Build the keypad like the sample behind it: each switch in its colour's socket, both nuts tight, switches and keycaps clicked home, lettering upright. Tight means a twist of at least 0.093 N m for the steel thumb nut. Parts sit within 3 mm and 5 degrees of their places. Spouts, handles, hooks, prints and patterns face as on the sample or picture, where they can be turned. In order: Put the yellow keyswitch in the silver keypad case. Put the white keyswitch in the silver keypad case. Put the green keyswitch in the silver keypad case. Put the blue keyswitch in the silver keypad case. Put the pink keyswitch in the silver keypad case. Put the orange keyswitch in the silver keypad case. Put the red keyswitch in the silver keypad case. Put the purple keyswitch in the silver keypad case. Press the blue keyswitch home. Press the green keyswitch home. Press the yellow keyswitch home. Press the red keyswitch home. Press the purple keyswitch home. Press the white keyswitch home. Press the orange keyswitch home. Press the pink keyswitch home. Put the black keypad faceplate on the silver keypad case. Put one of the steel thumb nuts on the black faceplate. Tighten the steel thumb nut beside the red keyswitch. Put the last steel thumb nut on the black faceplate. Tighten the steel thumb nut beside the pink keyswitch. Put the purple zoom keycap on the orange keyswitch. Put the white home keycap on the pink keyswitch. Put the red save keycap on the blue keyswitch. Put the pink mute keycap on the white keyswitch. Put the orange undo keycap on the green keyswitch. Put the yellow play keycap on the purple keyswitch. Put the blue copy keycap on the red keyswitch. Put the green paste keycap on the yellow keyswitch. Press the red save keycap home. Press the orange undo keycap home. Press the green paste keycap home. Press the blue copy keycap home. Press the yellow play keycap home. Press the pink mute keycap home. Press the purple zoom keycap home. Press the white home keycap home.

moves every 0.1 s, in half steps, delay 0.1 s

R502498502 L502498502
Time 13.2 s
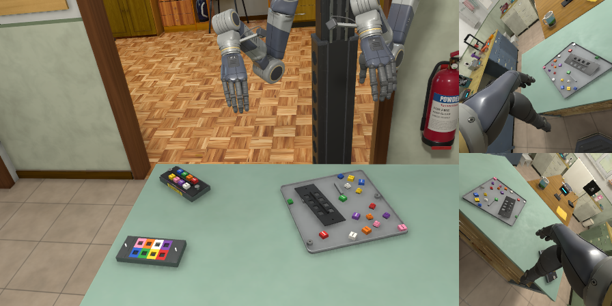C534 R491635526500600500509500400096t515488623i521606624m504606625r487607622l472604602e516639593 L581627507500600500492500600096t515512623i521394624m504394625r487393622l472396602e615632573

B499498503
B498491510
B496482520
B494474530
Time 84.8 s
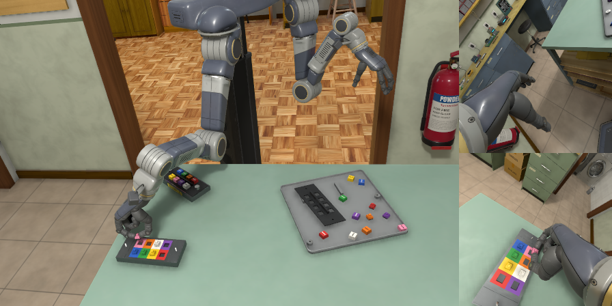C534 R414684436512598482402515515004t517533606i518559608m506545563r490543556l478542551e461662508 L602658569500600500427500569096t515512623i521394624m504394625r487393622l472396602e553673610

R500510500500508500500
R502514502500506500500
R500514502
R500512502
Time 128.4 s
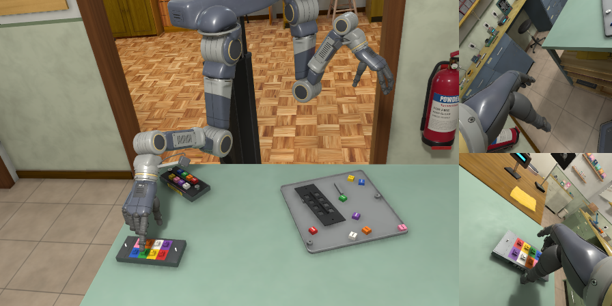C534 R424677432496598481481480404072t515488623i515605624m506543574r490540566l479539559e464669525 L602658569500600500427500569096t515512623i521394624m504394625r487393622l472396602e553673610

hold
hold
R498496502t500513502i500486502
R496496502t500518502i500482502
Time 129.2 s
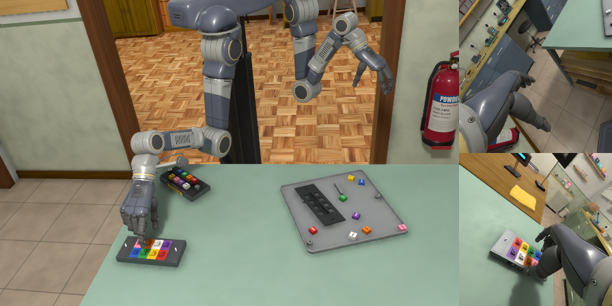C534 R423677433496599484481483403038t515510624i515582625m506543574r490540566l479539559e463669523 L602658569500600500427500569096t515512623i521394624m504394625r487393622l472396602e553673610

R488498503504500498500i500488500
R490498503504502498500t500501500i500498500
R490498503506502500500t500504499i500493499m500500499r500500498l500500499
R490498503506500500500t500502500i500498500m500500501r499500500l500500501e483494493
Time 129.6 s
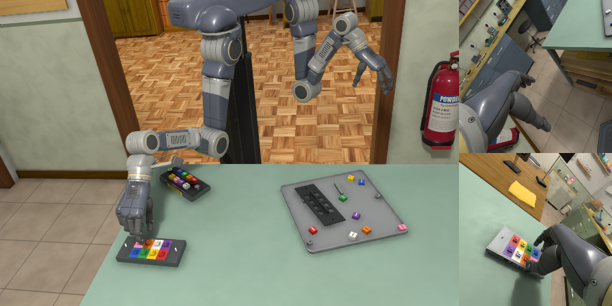C534 R420677433497599488480487403025t515519624i515573625m506543574r490540566l479539559e461667521 L602658569500600500427500569096t515512623i521394624m504394625r487393622l472396602e553673610

R490498503504500500500t500504500r500500501l500500501
R488498503504500498500t500502500i500498500m500500501r500500501l500500501
R488496503504500498500t500507499i501492499m500500498r500500498l500500498
R490496505506500500500t500501500i500499500m500501500r500500499l500500499
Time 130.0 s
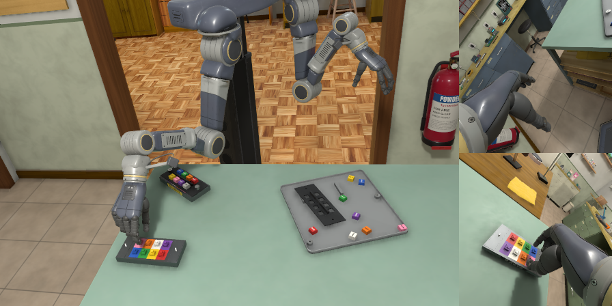C534 R418677433498600491480491402018t515523624i515569625m507543574r490540566l479539560e458666519 L602658569500600500427500569096t515512623i521394624m504394625r487393622l472396602e553673610

R490498503506500500500t500499500i500502500
R490498503504500500500m500500501r500500501
R488498505504502498500
R488498505504502498500
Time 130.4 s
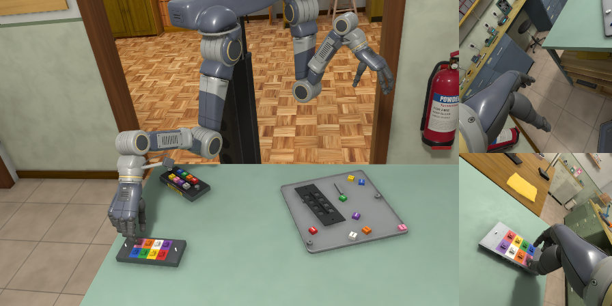C534 R415677434499600496479496402019t515523624i515571625m507543574r490540566l478539559e456665517 L602658569500600500427500569096t515512623i521394624m504394625r487393622l472396602e553673610

R488498503504500500500
R490500503506500500500
R492502503
R494502502502500500500
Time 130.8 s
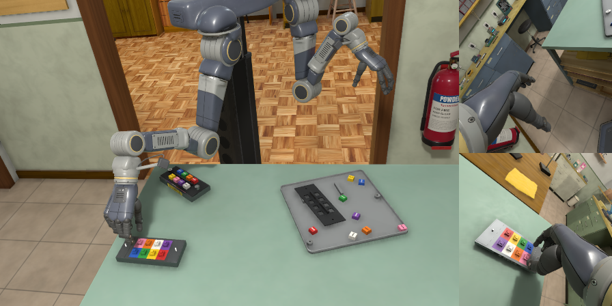C534 R413678434500600499479499402020t515523624i515571625m507543574r490540566l478539559e454663516 L602658569500600500427500569096t515512623i521394624m504394625r487393622l472396602e553673610

R496504504502500500500
hold
R500500502
R500500502
hold
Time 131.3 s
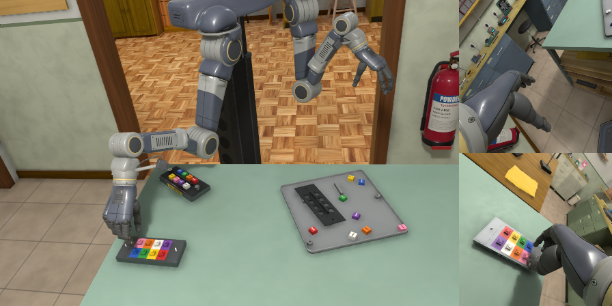C534 R413678434500600500479500402020t515523624i515571625m507543574r490540566l478539559e454663516 L602658569500600500427500569096t515512623i521394624m504394625r487393622l472396602e553673610

hold
hold
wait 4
R500506502
R500514502
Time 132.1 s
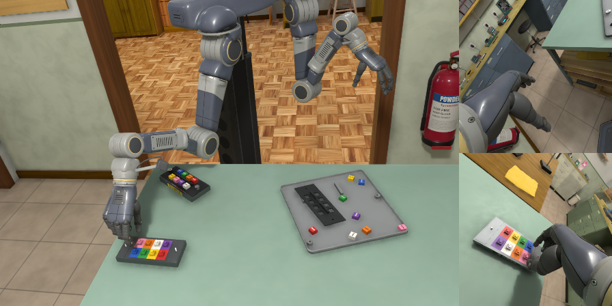C534 R413679434500600500479500402020t515523624i515571625m507543574r490540566l478539559e454663516 L602658569500600500427500569096t515512623i521394624m504394625r487393622l472396602e553673610

R500524504502500498500
R500530506506500498500
R501538508510500497500
R503552510514500497500
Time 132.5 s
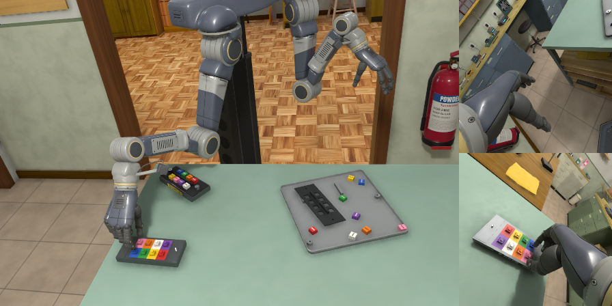C534 R413682434500600501479501402019t515523624i516570624m507543574r490540566l478539559e455663516 L603658570500600500427500568096t515512623i521394624m504394625r487393622l472396602e553672610

R503554512
R503554512i499502502
hold
Ri499502503
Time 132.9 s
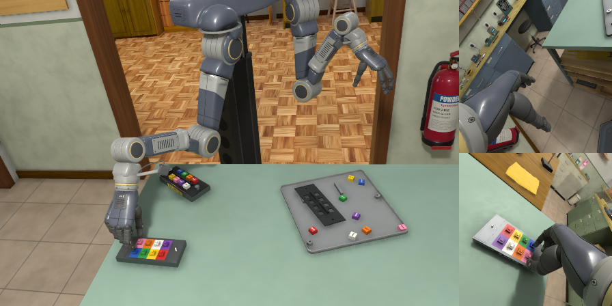C534 R413682433499600500479500402019t515523624i515570624m507543574r490540566l478539559e455663516 L603659570500600500427500569096t515512623i521394624m504394625r487393622l472396602e553673610

R501546512512500495500
R501534510510500497500i500503503
R500512506506500498500i500504502
R500492502502500498500
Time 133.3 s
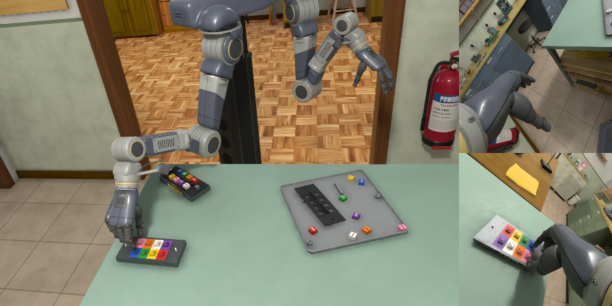C534 R413682434500600499479499402019t515523624i515571626m507543574r490540566l478539559e455664516 L602659569500600500427500569096t515512623i521394624m504394625r487393622l472396602e553673610

R510486497
R522486497i500501500
R528494498i500498499
R528506498
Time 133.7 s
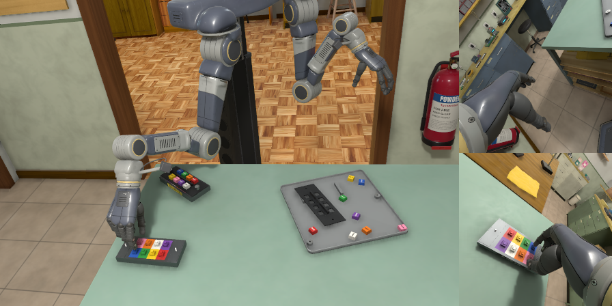C534 R417680433500600500479500402020t515523624i515572626m507543574r490540566l478539559e456664516 L602658569500600500427500569096t515512623i521394624m504394625r487393622l472396602e553673610

R516520501502500500500
R506528504506500500500
R503538508510500497500
R503552510514500495500i500501500
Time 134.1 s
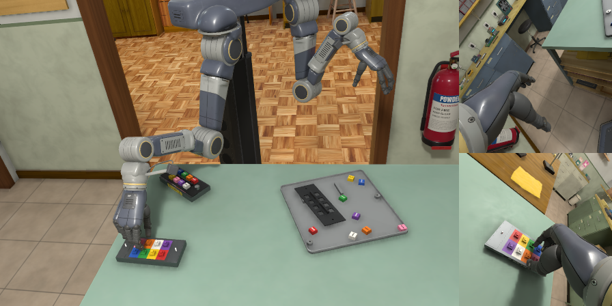C534 R419682432500600500479500402019t515523624i515570625m507543574r490540566l478539559e457665516 L602658570500600500427500569096t515512623i521394624m504394625r487393622l472396602e553672610

R503556510
hold
hold
R503552512i501501502
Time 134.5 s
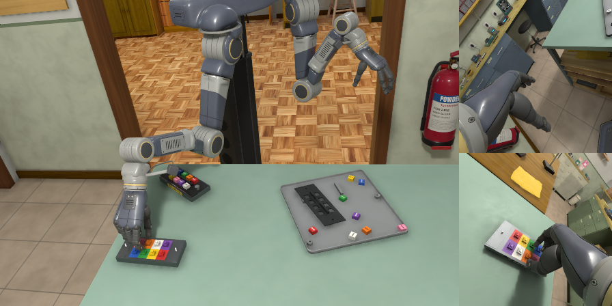C534 R419682432500600500478500402019t515522624i515570624m507543574r490540566l478539559e457665516 L603658570500600500427500568096t515512623i521394624m504394625r487393622l472396602e553673610

R503544512514498497500
R503534510510498497500i501502503
R502512506506500498500
R502490502502500498500
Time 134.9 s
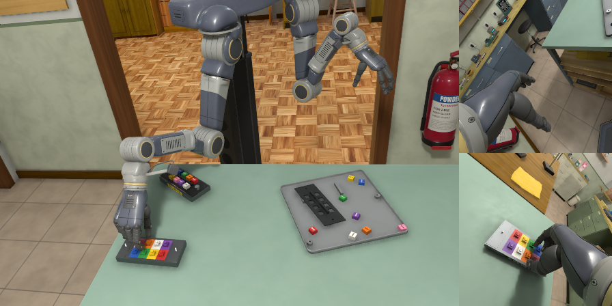C534 R419682433499600500479500402020t515522624i515571626m507543574r490540566l478539559e458665517 L602658569500600500427500569096t515512623i521394624m504394625r487393622l472396602e553673610

R512486497
R522486495
R528496498500500500500i500499499
R526506498500500500500i499499499e505504510
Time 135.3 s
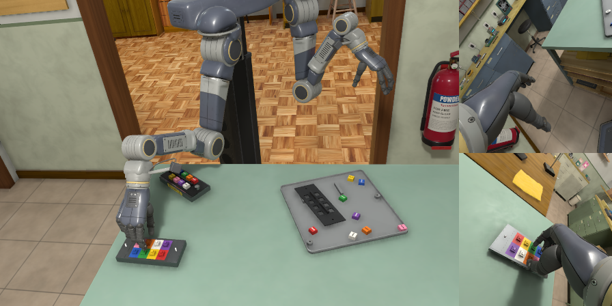C534 R423680431500600500479500402020t515522624i516572627m507543574r490540566l478539559e459665517 L602658569500600500427500569096t515512623i521394624m504394625r487393622l472396602e553673610

R516518501504500500500
R504528504506500498500
R501540508508500497500
R501552510512500497500
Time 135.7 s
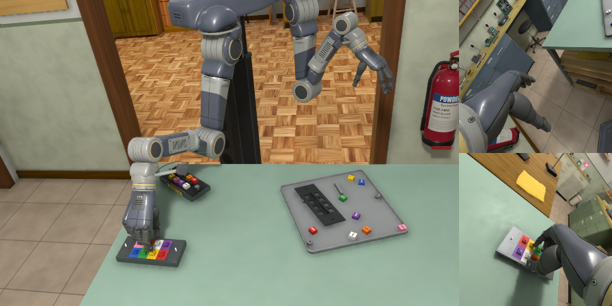C534 R425682431500600500479500402019t515523624i515570625m507543574r490540566l478539559e459665517 L602658570500600500427500568096t515512623i521394624m504394625r487393622l472396602e553672610

R501554512514500495500
R501554512
hold
Ri501501501
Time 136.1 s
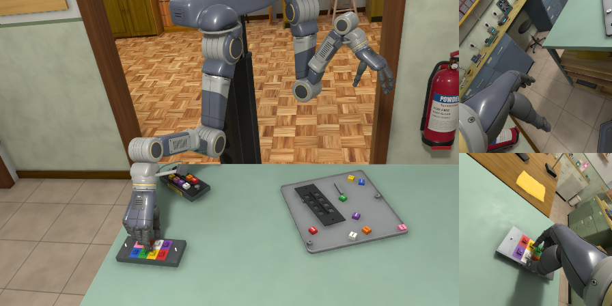C534 R425682431500600500479500402019t515523624i515570624m507543574r490540566l478539559e459666517 L603658570500600500427500568096t515512623i521394624m504394625r487393622l472396602e553672610

R501546510514500497500
R501534510512500497500i501502502
R500512506506500498500
R502490502502500498500i500501502
